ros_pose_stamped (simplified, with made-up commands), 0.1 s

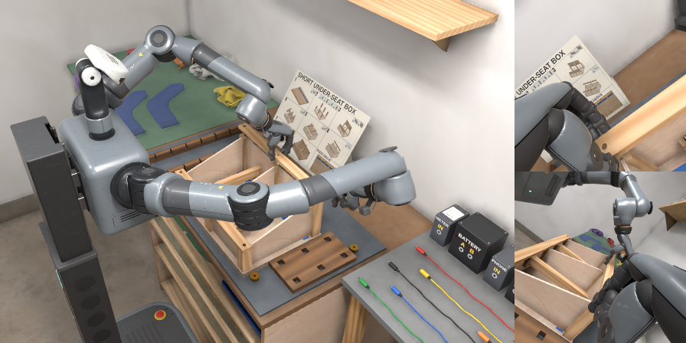R 529 -428 278, -6 31 -95, -6 95 31, 0, tips 24 44 81, 23 47 124, 6 44 75, -13 40 67. L 575 -98 221, 3 1 -100, -100 -2 -3, 27, tips 15 -14 125, 24 -58 126, 6 -57 125, -12 -33 68. Base. Camera -204 -1165 1196, 42 66 -62, 84 -54 1
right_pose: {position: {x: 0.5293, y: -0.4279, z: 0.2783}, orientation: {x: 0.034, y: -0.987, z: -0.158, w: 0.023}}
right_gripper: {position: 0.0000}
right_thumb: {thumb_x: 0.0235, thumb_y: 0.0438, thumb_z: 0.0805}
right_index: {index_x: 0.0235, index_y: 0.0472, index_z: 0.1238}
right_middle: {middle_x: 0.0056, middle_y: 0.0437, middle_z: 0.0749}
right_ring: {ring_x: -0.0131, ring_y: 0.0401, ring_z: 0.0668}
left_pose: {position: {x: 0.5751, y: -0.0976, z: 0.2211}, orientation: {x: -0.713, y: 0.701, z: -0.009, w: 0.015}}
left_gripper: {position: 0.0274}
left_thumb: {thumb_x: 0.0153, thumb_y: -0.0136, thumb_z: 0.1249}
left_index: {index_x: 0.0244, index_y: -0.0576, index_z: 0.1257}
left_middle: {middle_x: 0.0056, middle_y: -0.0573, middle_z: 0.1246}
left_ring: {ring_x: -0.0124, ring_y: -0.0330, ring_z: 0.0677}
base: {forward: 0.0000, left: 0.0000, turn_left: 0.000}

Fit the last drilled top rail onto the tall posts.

right_pose: {position: {x: 0.5297, y: -0.4279, z: 0.2781}, orientation: {x: 0.034, y: -0.987, z: -0.158, w: 0.023}}
right_thumb: {thumb_x: 0.0239, thumb_y: 0.0448, thumb_z: 0.0806}
right_index: {index_x: 0.0238, index_y: 0.0464, index_z: 0.1237}
right_middle: {middle_x: 0.0056, middle_y: 0.0435, middle_z: 0.0748}
right_ring: {ring_x: -0.0130, ring_y: 0.0405, ring_z: 0.0673}
left_pose: {position: {x: 0.5756, y: -0.0977, z: 0.2179}, orientation: {x: -0.713, y: 0.701, z: -0.009, w: 0.015}}
left_gripper: {position: 0.0120}
left_thumb: {thumb_x: 0.0166, thumb_y: -0.0279, thumb_z: 0.1235}
left_index: {index_x: 0.0243, index_y: -0.0527, index_z: 0.1242}
left_middle: {middle_x: 0.0056, middle_y: -0.0505, middle_z: 0.1212}
left_ring: {ring_x: -0.0126, ring_y: -0.0336, ring_z: 0.0681}
